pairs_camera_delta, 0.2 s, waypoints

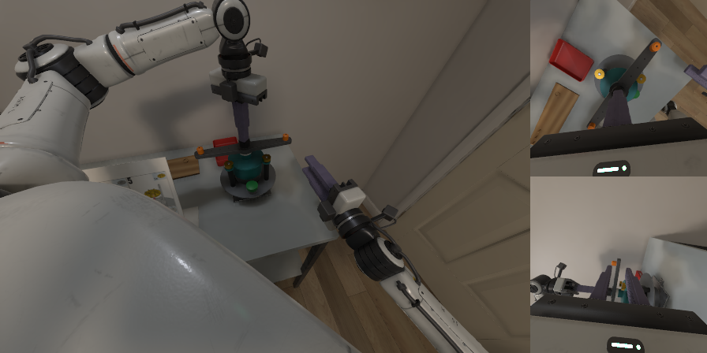R 122 -30 489, -33 -70 63, 0 67 74, 32. L -62 -117 514, 0 66 75, 86 38 -33, 0. Base. Head 35 48. Camera 1364, 0 -67 -74

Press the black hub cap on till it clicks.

R: position x=+1 y=-1 z=+2 rotation rx=-0.2 ry=+0.0 rz=+0.0 | L: position x=+1 y=+10 z=+12 rotation rx=-0.7 ry=-0.1 rz=+0.2 grip=+1 | head pan=-0.1 tilt=+0.0
